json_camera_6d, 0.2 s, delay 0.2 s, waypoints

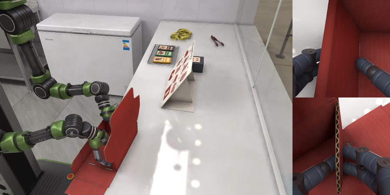R -162 287 1027, 40 90 18, -73 43 -53, 0, tips 0 -8 143, 12 8 145, -12 7 142. L -113 154 1189, 64 67 36, -32 67 -68, 37, tips 0 29 145, 12 -22 146, -12 -27 146. Base. Camera 1661, -1 -80 -60
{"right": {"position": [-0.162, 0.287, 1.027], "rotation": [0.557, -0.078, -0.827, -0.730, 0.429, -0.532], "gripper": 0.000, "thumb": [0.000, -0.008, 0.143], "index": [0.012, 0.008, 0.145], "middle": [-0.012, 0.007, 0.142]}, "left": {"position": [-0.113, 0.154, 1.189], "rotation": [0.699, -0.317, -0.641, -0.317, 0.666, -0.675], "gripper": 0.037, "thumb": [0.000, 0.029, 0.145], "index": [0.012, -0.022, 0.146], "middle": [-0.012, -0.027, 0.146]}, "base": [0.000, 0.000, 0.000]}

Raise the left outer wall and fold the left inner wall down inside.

{"right": {"position": [-0.163, 0.294, 1.032], "rotation": [0.561, -0.074, -0.825, -0.731, 0.424, -0.535], "gripper": 0.000, "thumb": [0.000, 0.000, 0.139], "index": [0.012, 0.002, 0.142], "middle": [-0.012, 0.004, 0.142]}, "left": {"position": [-0.112, 0.154, 1.192], "rotation": [0.698, -0.335, -0.633, -0.294, 0.671, -0.680], "gripper": 0.026, "thumb": [0.000, 0.022, 0.144], "index": [0.012, -0.017, 0.145], "middle": [-0.012, -0.022, 0.145]}, "base": [0.000, 0.000, 0.000]}
